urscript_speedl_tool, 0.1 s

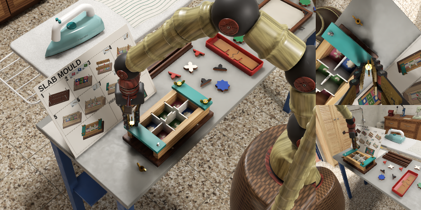R -92 1264 931, 0 100 0, -100 0 -3, 15. Base. Camera 2207, 0 78 62, 100 0 0

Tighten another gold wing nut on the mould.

speedl(in_tool([0.000, 0.000, 0.000, 0.00, 0.00, 1.52]), a=5)
rq_move(255)
set_base([0.000, 0.000, 0.00])
